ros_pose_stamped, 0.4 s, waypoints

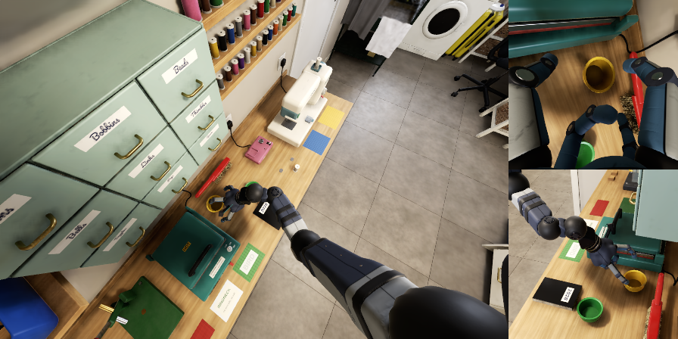R 386 -198 112, 57 10 -81, 18 -98 0, 134, tips 0 -76 146, 66 0 146, 0 74 147, 21 0 94. Base. Camera 212 -57 929, 8 -39 -92, -98 -20 0
pose: {position: {x: 0.3861, y: -0.1980, z: 0.1115}, orientation: {x: -0.949, y: -0.087, z: -0.303, w: 0.027}}
gripper: {position: 0.1338}
thumb: {thumb_x: 0.0000, thumb_y: -0.0757, thumb_z: 0.1462}
index: {index_x: 0.0665, index_y: 0.0000, index_z: 0.1462}
middle: {middle_x: 0.0000, middle_y: 0.0742, middle_z: 0.1466}
ring: {ring_x: 0.0205, ring_y: 0.0000, ring_z: 0.0939}
base: {forward: 0.0000, left: 0.0000, turn_left: 0.000}

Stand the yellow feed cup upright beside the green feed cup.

pose: {position: {x: 0.3854, y: -0.1990, z: 0.1114}, orientation: {x: -0.949, y: -0.087, z: -0.302, w: 0.026}}
gripper: {position: 0.1333}
index: {index_x: 0.0666, index_y: 0.0000, index_z: 0.1461}
middle: {middle_x: 0.0000, middle_y: 0.0742, middle_z: 0.1465}
ring: {ring_x: 0.0206, ring_y: 0.0000, ring_z: 0.0936}
base: {forward: 0.0367, left: 0.0341, turn_left: -0.109}
